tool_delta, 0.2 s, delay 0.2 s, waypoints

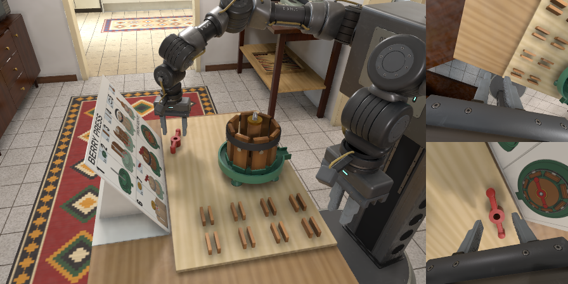R -124 603 869, 0 100 0, -100 1 9, 56. L 244 455 396, 0 100 0, -36 0 93, 24. Base. Camera 672, 1 60 80, 100 -1 0

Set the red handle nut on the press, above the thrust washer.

R500499503499500500500 L499499500499502500500 B500500500
